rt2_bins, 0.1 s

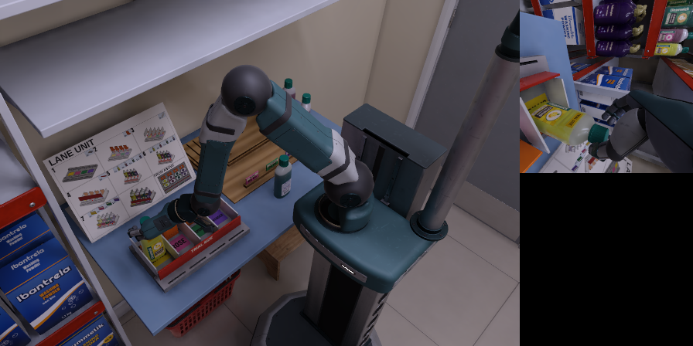R 407 -395 1039, -2 -76 -64, 100 0 -3, 47, tips 15 16 124, 21 78 125, 4 78 125. Base. Camera 677 352 2022, -47 -50 -72, -73 68 1

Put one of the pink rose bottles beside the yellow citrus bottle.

0 127 127 134 128 128 128 130 128 128 128 128 128 128 128 128 128 128 128 128
